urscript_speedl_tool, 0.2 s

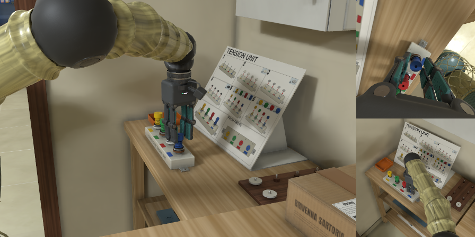R 4 392 1012, 0 100 0, -85 0 -53, 35. Camera 443, 0 33 94, 100 0 0

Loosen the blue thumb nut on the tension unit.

speedl(in_tool([0.000, -0.001, -0.002, 0.01, 0.01, 2.01]), a=5)
rq_move(176)
